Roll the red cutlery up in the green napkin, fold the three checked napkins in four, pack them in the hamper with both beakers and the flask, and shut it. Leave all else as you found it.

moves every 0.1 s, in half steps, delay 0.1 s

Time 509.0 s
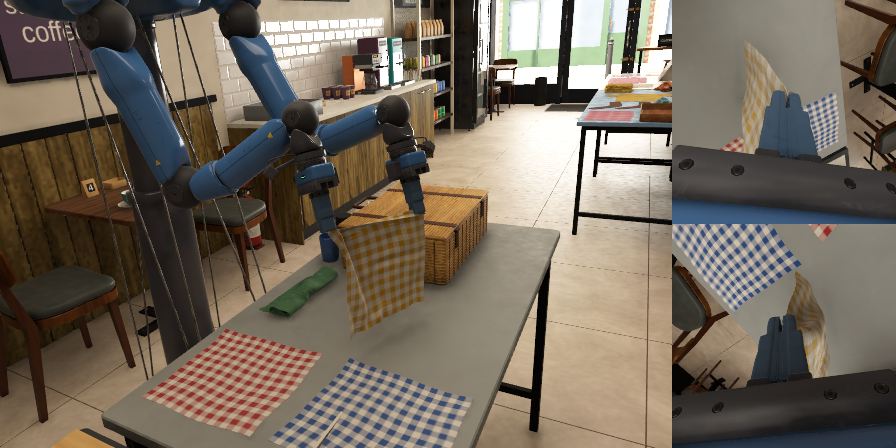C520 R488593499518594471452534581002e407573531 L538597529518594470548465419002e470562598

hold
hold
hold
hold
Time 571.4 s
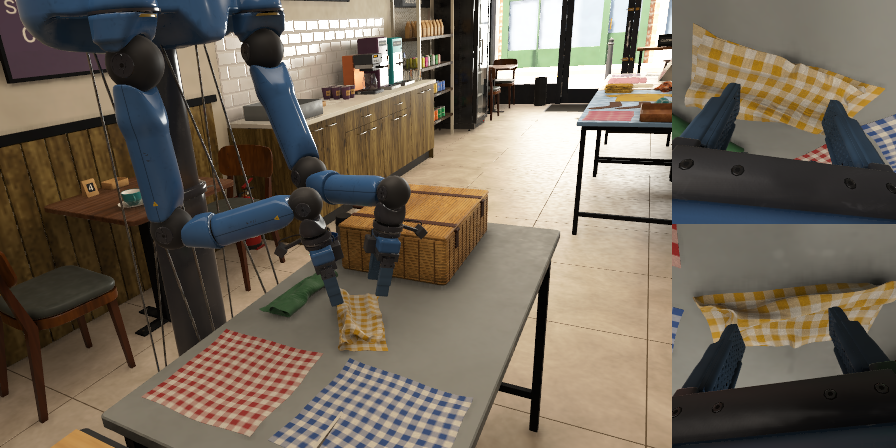C520 R487642522520598503485500599082e397596529 L512642528479598496515499401080e473586592

R500500500500498500493 L500500502500498500495
R503500495500490500500 L498500508500490498500
R506500489500482502485 L497500514500482498487
R509500486500474502500 L496500520500476498500
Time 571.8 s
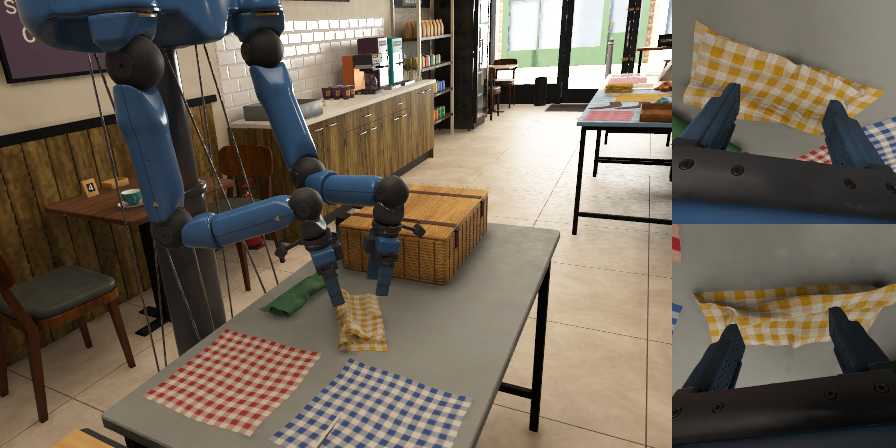C520 R488642521520598504480500598082e397596529 L512642529480598495520499402080e472587593

R510500484500470502478 L495502523502472498480
R510500482497470503500 L495502523503470497500
R510500482497470503493 L493500521503468497493
R512500482499470504500 L493500521502468498500
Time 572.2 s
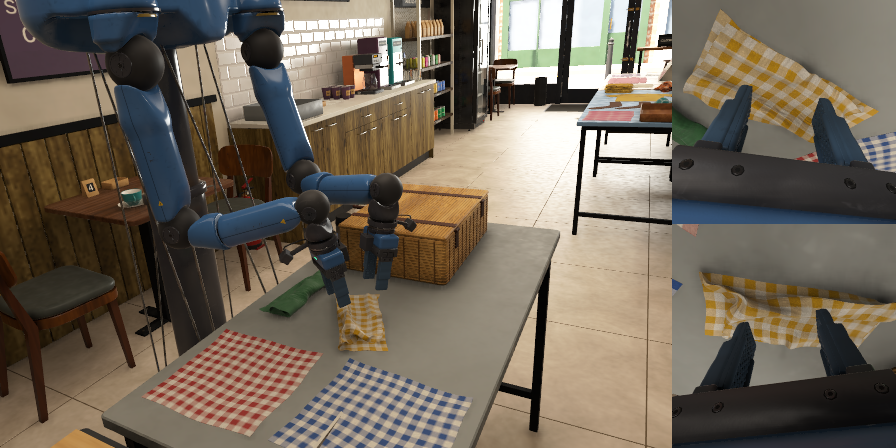C520 R490642517517598507459501591054e402596528 L511642534484598492541500409053e469590598

R510502484499470504494 L495502522500470498494
R512502484498470502500 L495504522503470497500
R511502486498470502494 L493502521503470497494
R511502488497468503500 L492502517502470498500
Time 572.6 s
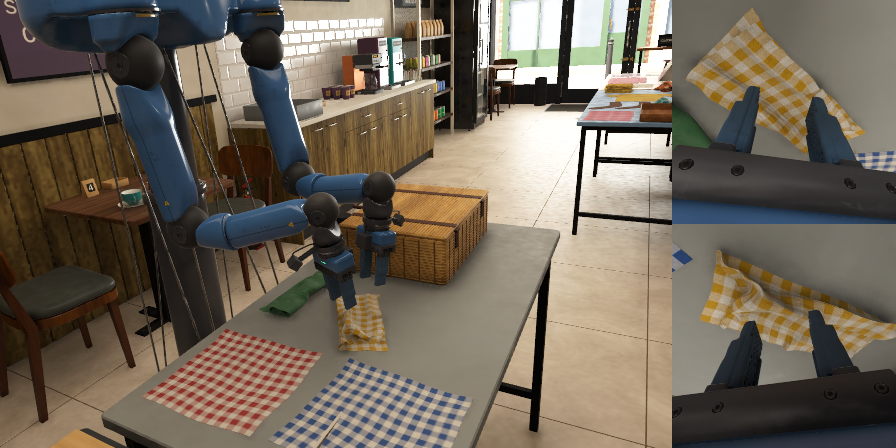C520 R492642513513599509439500579041e407595526 L510642539488599491562500421041e464592603

R511502488495468503494 L492506517502470498495
R512504490495470503500 L495506515504470499500
R512506492495470503496 L493506513504470499495
R514506493496470501500 L494506511504470499500
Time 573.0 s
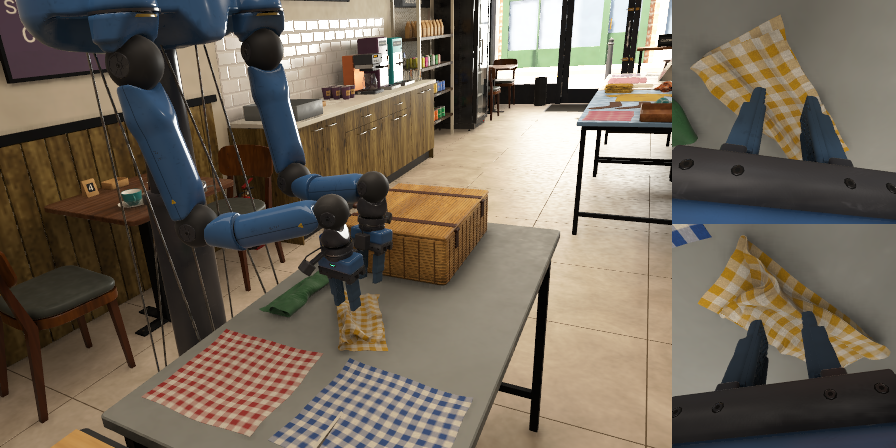C520 R495643511508599509421501562031e413594525 L508644542491599490578501438031e461593607

R513506495496470501496 L492508510504470499496
R513508495495470503500 L492508510505470497500
R515508497495470503496 L492508509505470497496
R515508497495470503500 L492508509506470499500
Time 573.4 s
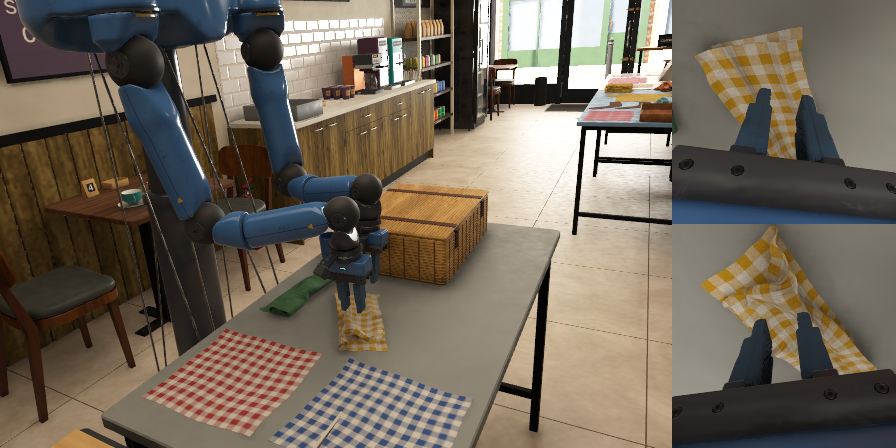C520 R498645510504600507409501542023e418593524 L507645545495600492591501458023e458594609

R515508497496470501496 L492508509506470499496
R515508497496470501500 L492508509504470499500
R515508497495470503496 L492508509504470499496
R515508497495470503500 L492508509506470499500
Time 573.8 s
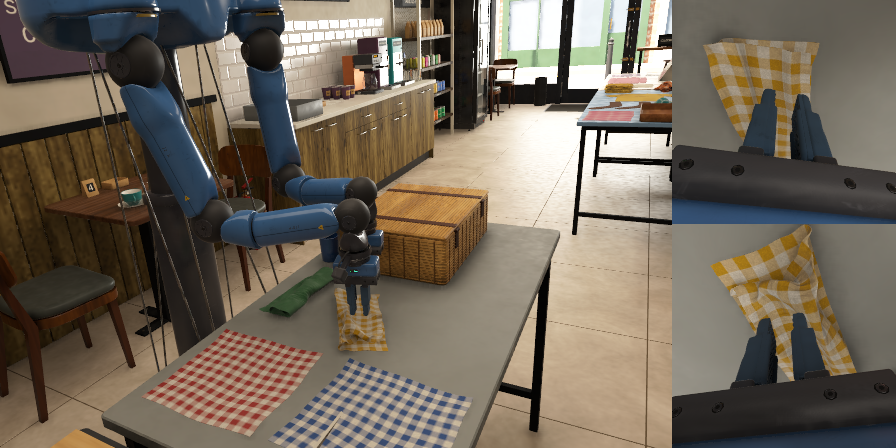C520 R502647509501600504402500519015e422591523 L505647546497600495598502480015e456595611

R515508497496472501497 L492510509506470499497
R513506499496474501500 L492508507504474501500
R509508498496480501500 L493508505502480500500
R504518499498488500500 L495520503502488500500
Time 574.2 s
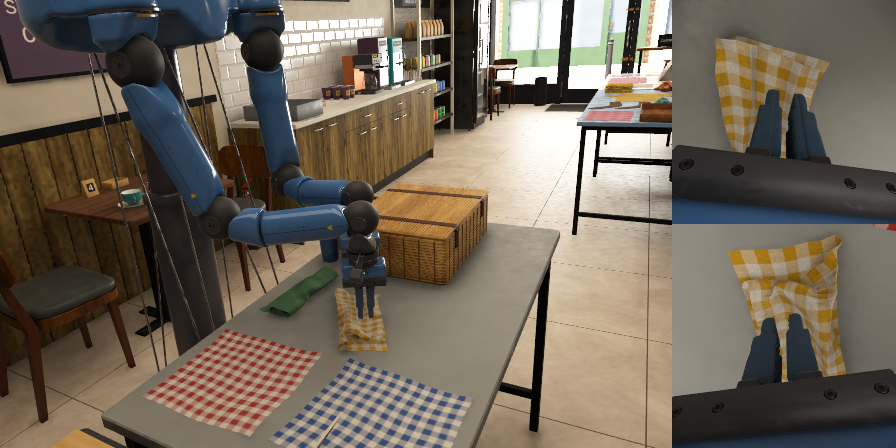C520 R505649508499600501400499498012e427590523 L503649548498600499600502501012e455595612

R500532500500496500500 L498532502
R500536500 L500534500
R500532500 L500532498
R500528500 L500528500
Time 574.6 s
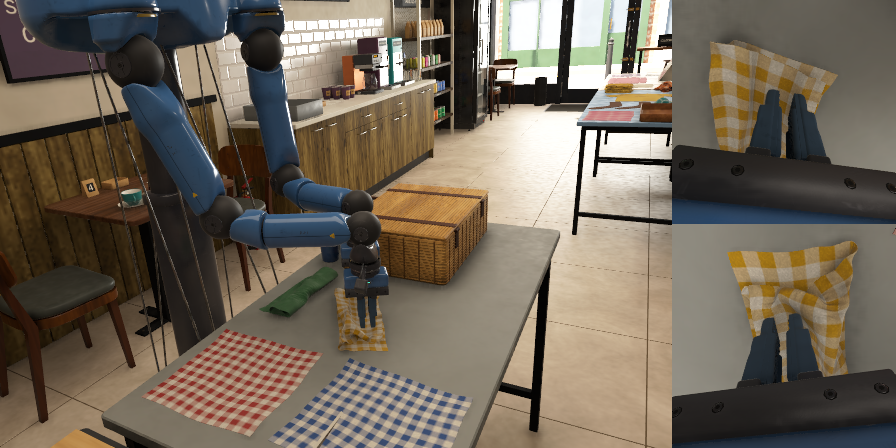C520 R505656508498600500400498495012e428589523 L503656548498600499600502505012e455595612

R500524500 L500524500
R498518500 L500520500
R498514500500500500509 L498514500500500498509
R496508501 L496506499
